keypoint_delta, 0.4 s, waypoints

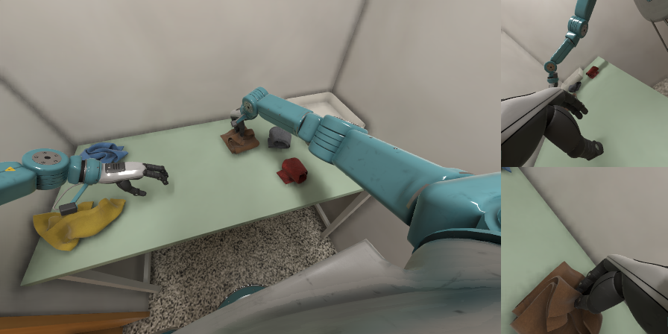R -48 512 587, 0 100 0, -51 0 86, 1, tips 11 33 125, 21 47 125, 3 50 126. L -296 469 289, 22 97 12, -86 25 -44, 58, tips 15 -10 125, 21 -84 126, 4 -83 125. Base. Head -22 52. Camera 1357, 0 79 62, 100 0 0

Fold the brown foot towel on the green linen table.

R499498501503501496498501504t505499497i500517501m501517500 L500500500496502499504499503t500500500i500500500m500500500 B500500500 E501500
